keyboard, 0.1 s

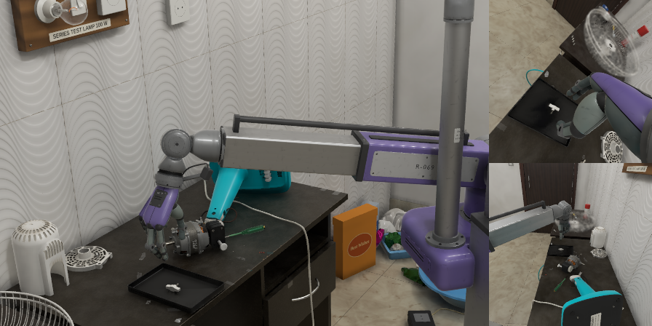R -200 775 1485, 15 97 19, -57 24 -78, 57, tips 15 12 122, 24 84 123, 6 84 123, -9 32 79, -18 32 70. Camera 898, -2 37 93, 100 5 0

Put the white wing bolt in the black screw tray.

esc
